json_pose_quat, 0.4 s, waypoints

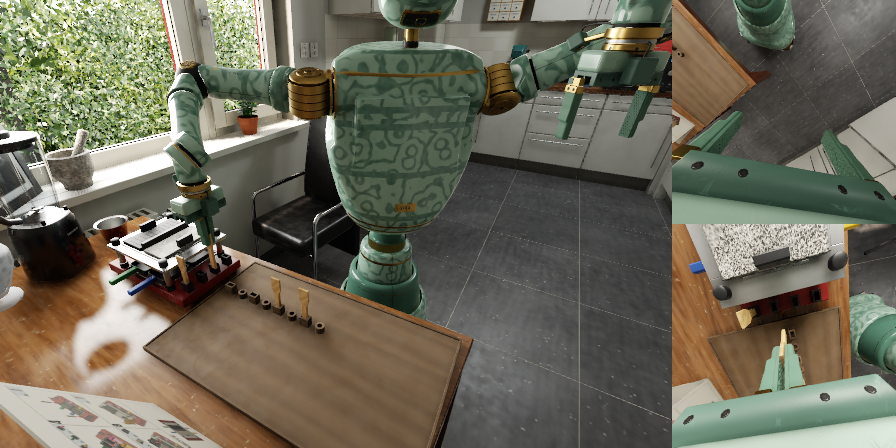R 217 -505 172, 0 1 -100, -81 59 1, 4. L 404 232 454, 0 0 -100, 0 100 0, 110. Base. Camera 925 -272 595, -87 9 -49, 11 99 0
{"right": {"position": [0.217, -0.505, 0.172], "rotation": [0.003, -0.452, 0.892, 0.004], "gripper": 0.004}, "left": {"position": [0.404, 0.232, 0.454], "rotation": [0.001, 0.000, 1.000, -0.002], "gripper": 0.110}, "base": [0.000, 0.000, 0.000]}

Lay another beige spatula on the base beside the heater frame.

{"right": {"position": [0.196, -0.549, 0.158], "rotation": [-0.002, -0.456, 0.890, 0.005], "gripper": 0.000}}
